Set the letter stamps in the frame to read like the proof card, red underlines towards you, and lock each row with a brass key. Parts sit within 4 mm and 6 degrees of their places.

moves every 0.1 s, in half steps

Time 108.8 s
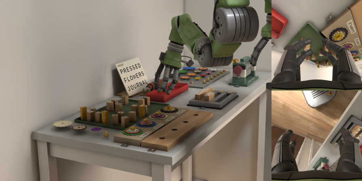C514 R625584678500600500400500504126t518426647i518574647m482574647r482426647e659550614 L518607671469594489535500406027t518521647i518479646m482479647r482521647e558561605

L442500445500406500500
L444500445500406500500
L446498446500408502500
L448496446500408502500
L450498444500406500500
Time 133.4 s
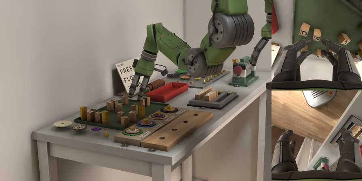C514 R625584678500600500400500504126t518426647i518574647m482574647r482426647e659550614 L494614679467594505485500401025t518520647i518480646m482480647r482521647e551570609

L500516498t500495500i500504500m500505500r500495500
Lt500495500i500504500m500505500r500495500
Lt500495500i500504500m500505500r500495500
L502500498t500500499i500499500m500505500r500495500
Lm500505500r500495500
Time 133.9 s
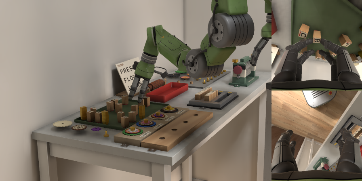C514 R625584678500600500400500504126t518426647i518574647m482574647r482426647e659550614 L494616679467594505485500401018t518516647i518482647m482486647r482514647e551571609

Lm500506500r500495500
Lm500506500r500495500
Lt500501501m500506500r500495500
Lm500505500r500495500
Lt500498499i500505499m500504498r500496498
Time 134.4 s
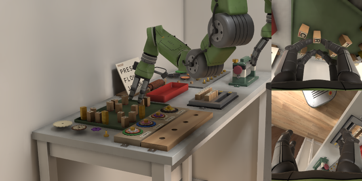C514 R625584678500600500400500504126t518426647i518574647m482574647r482426647e659550614 L494616679467594505485500401021t518518647i518481647m482494647r482508647e551571609

Lt500493497i500511497m500509495r500491495
Lt500497500i500502500m500502499r500497499
Lt500498499i500503499m500505498r500495498
L500494498t500494498i500508497m500510496r500490496
L500486498t500491496i500513495m500515493r500486493
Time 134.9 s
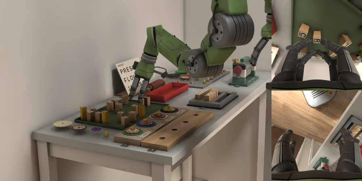C514 R625584678500600500400500504126t518426647i518574647m482574647r482426647e659550614 L494616679467594505485500401016t518516646i518484646m482495647r482506646e551571609

L502468498
L504452500500502500500t500492497
L513442506500508500500
L529442511500516500500
L552454522500532500500
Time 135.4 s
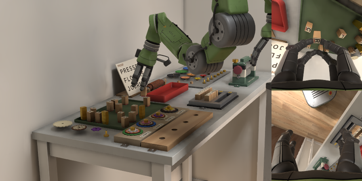C514 R625584678500600500400500504126t518426647i518574647m482574647r482426647e659550614 L498603681467594508476500403016t518515646i518484646m482495646r482506646e551568610

L577472533500546500500
L600488543500560500500
L615496549500570500500
L621498552500574500500e520514498
L625500552500576500500
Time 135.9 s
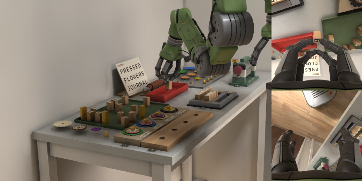C514 R626584678500600500400500504126t518426647i518574647m482574647r482426647e659550614 L526600693476594525426500433016t518515646i518484646m482495646r482506646e557569608

L627500553500576498500
L625500550500576498500
L627502549500576498500
L625506548500576498500
L622512546500572498500
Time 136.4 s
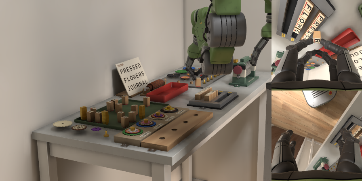C514 R626584678500600500400500504126t518426647i518574647m482574647r482426647e658550614 L560602707497594534400499494016t518515646i518484646m482495646r482506646e561569613

L612516541500568498500
L591516532500554498500
L566514524500540498500
L539512512500524498500
L518506504502512498500
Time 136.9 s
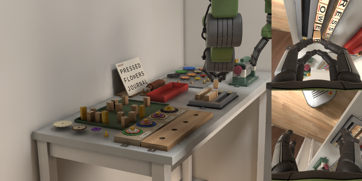C514 R626584678500600500400500504126t518426647i518574647m482574647r482426647e659550614 L578605713510594531405500531016t518515646i518484646m482495646r482506646e565569620

L506500501
hold
hold
hold
hold
L504502502498518502500
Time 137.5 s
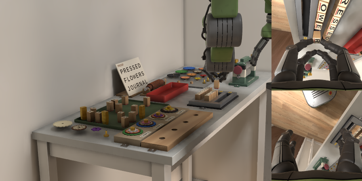C514 R626584678500600500400500504126t518426647i518574647m482574647r482426647e659550614 L579606713511594532406500533016t518515646i518484646m482495646r482506646e565569620

L509504505496534502500
L508508505496528502500
L502514500
L500522498
L500526498
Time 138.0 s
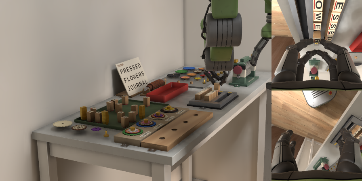C514 R626584678500600500400500504126t518426647i518574647m482574647r482426647e659550614 L581610714515595527412500548016t518515646i518484646m482495646r482506646e565568623

L500526498
L498524496
L497518494
L495514491
L497508492
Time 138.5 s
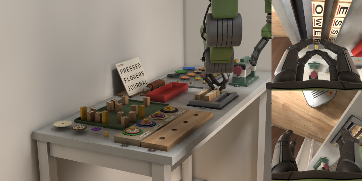C514 R626584678500600500400500504126t518426647i518574647m482574647r482426647e659550614 L580615714515595527412500548016t518515646i518484646m482495646r482506646e564570621

L497504492
hold
hold
hold
L500500498t500496499i500506498m500507497r500493497
L500502498t500501500i500501500m500501500r500499500
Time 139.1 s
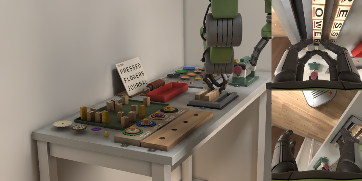C514 R626584678500600500400500504126t518426647i518574647m482574647r482426647e659550614 L580616713515595527412500548016t518516646i518484646m482495647r482506646e564571620

Li500499500m500499500r500501500
L498498498t500501500i500498500m500498500r500501500
L498494498t500502500i500497500r500502500
L500488498t500499500i500501500m500501500r500499500
L500484498t500505500i500495500m500494500r500506500
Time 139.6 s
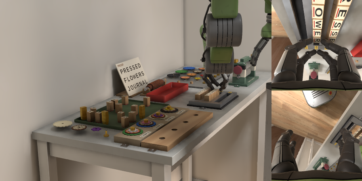C514 R626584678500600500400500504126t518426647i518574647m482574647r482426647e659550614 L580615713515595527412500548020t518517646i518482646m482493647r482508647e564570620

L498480498t500504500i500496500m500489500r500512500
L489470495500496500500t500503500i500498500m500488500
L473462489500492500500t500499500i500501500m500491500
L448468480500484500500
L425480473500476500500
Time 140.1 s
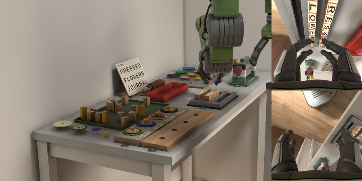C514 R626584678500600500400500504126t518426647i518574647m482574647r482426647e659550614 L572607710513595529409500540025t518520646i518479646m482480647r482520647e563569619

L399490464500470500500
L384496459500466500500
L376500456500462500500e478514465
L374500456500460500500
L372500455502460502500
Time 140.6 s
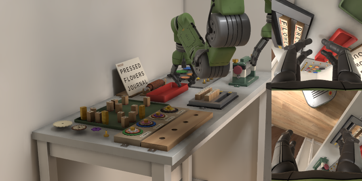C514 R625584678500600500400500504126t518426647i518574647m482574647r482426647e659550614 L540607700504595532400501509025t518520646i518480646m482479647r482520647e557572610

L372498453502460502500
L372500453500460502500
L372500453500460502500
L370500453500460502500
L372500453500460502500
